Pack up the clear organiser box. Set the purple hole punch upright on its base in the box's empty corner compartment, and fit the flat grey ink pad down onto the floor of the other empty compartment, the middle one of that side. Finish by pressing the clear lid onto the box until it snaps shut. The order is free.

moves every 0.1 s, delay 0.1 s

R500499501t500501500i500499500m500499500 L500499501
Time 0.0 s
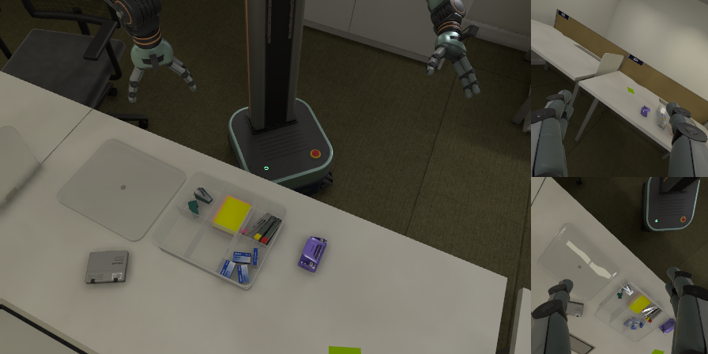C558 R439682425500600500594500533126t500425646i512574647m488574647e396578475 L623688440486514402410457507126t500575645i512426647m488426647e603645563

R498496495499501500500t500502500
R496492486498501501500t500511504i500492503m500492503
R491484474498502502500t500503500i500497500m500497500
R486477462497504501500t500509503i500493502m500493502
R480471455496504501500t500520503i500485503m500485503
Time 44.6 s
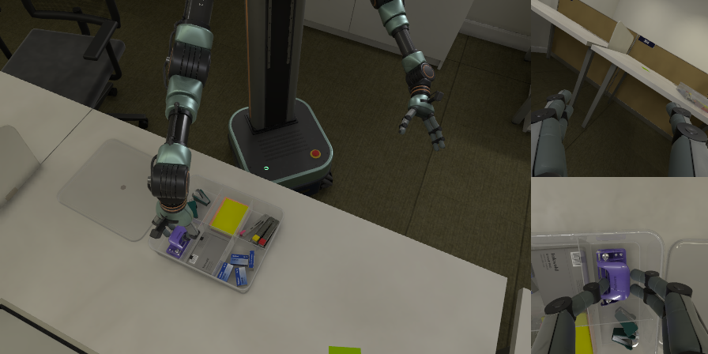C558 R446738356489599495409492542028t500477644i512523646m488522646e455673438 L623749440486514402410457507126t500575645i512426647m488426647e603705563

Rt500494501
R500497501t500494502m500506501 L500497501
R500492501t500493502i500503501e501491499 L500492501e500493499
R500485501i500503501m500506501e501483499 L500485501e500486498
R500479501t500498501i500501501m500505501e501477499 L500479501e500480498
R500474502t500502500i500499500m500499500e500477499 L500474501e500478500
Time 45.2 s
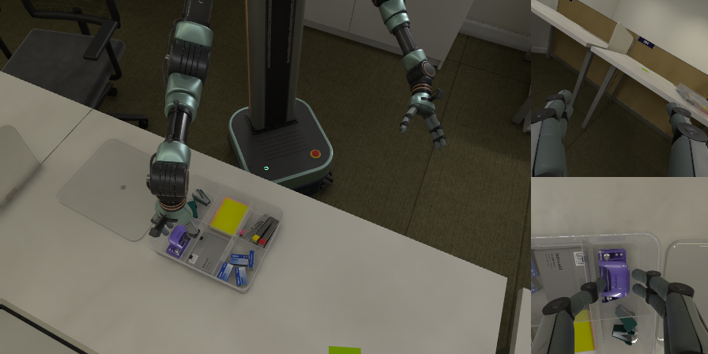C558 R446735355489599495409492542038t500472646i512525647m488527647e455670438 L623745440486514402410457507126t500575645i512426647m488426647e603702563

R500471502t500504499m500497499e499476499 L500472501e501477501
R500473502t500503499m500496499e500477499 L500474501e501478501
R500475501e500476499 L500476501e500478500
R500477501e501476499 L500478501e500478499
R500478501e501476498 L500479501e499479498
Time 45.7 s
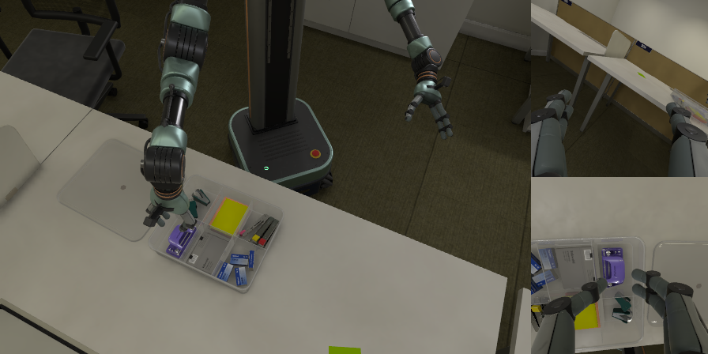C558 R446722356489599495409492542034t500474645i512525647m488525646e455659438 L623732440485514402410457507126t500575645i512426647m488426647e604690564

R500477501e501476499 L500477501e500479499
R500476501e501476499 L500476501e500478499
R500476501e501476499 L500477501e500478499
R500477502e501477499 L500478501e500479498
R500478502e501477499 L500479501e500479498
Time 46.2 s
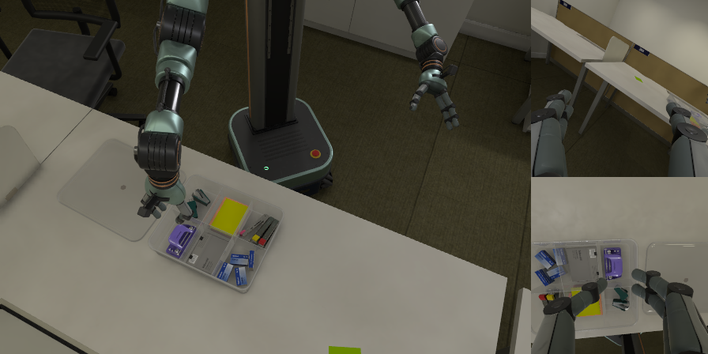C558 R446711355489599495409492542033t500475645i512525647m488524646e455647438 L623721440486514402410457507126t500575645i512426647m488426647e604678564

R500481502e502476499 L500481501e499479497
R500487501e502479498 L500487501e498483496
hold
hold
hold
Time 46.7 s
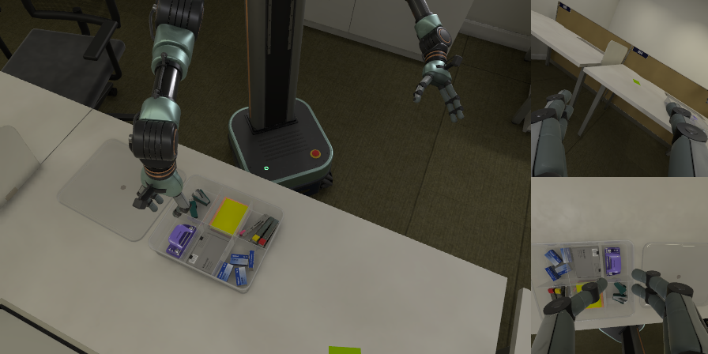C558 R446703356489599495409492542033t500475645i512525647m488524646e456638438 L623714440486514402410457507126t500575645i512426647m488426647e603669563

L500498501
hold
Rt500499500m500500501
R500498502t500492503i500508502m500508503
Rt500478505i500524504m500524504
Rt500464503i500538502m500538502
